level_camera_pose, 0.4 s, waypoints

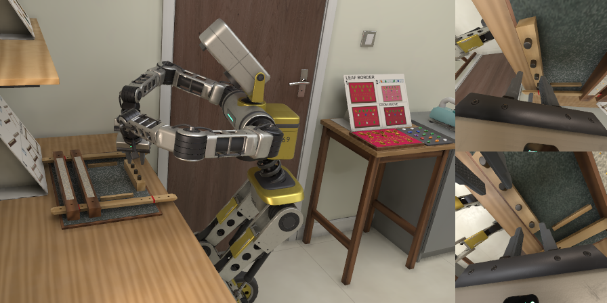R -303 705 1592, 0 99 -11, -100 0 -2, 34. L -263 703 1499, 0 89 46, -100 0 0, 34. Base. Camera 798, 4 39 92, 100 -9 0
R424676648500599489400500498034 L434676625500589546400500500034 B500500500

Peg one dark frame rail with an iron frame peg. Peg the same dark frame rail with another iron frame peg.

R424685649500599488400500498034 L434685625500589546400501499034
